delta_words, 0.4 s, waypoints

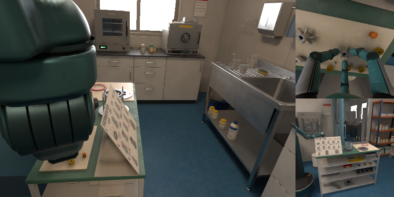R -340 603 748, 0 100 0, -24 0 -97, 33, tips 0 -25 153, 21 12 152, -22 12 152. Base. Camera 655, 2 43 90, 100 -5 0

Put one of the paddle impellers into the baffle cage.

R down 12 tipaway 0 open 1t500500500i500500500m500500500 B500500500
